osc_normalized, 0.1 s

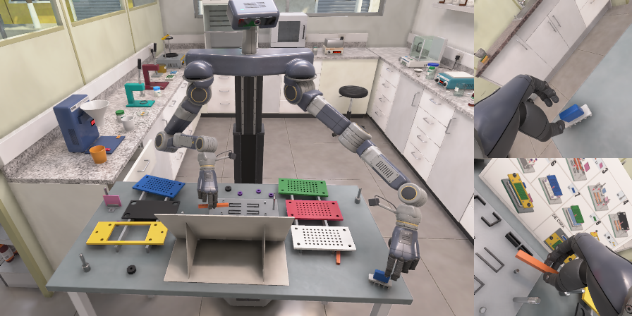R 394 -146 93, 5 -8 -100, 98 19 3, 7, tips 15 35 125, 24 56 126, 6 57 125, -10 43 56, -22 42 51. L 677 436 82, 7 -3 -100, -92 38 -8, 33, tips 15 -23 124, 23 -71 125, 6 -71 125, -10 -40 66, -21 -39 60. Base. Camera 1283 -4 854, -85 -4 -52, -3 100 -2

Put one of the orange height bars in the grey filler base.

[-0.034, 0.140, -0.031, 0.032, 0.013, -0.069, 1.00, 0.000, 0.000, 0.000, 0.000, 0.000, 0.000, 0.000, 0.000, 0.000, 0.000, 0.000, 0.000, 0.000, 0.000, 0.000, 0.000, 0.000, 0.000, 0.000, 0.000, 0.000, 0.31, 0.000, 0.000, 0.000, 0.000, 0.000, 0.000, 0.000, 0.000, 0.000, 0.000, 0.000, 0.000, 0.000, 0.000, 0.000, 0.000, 0.000, 0.000]
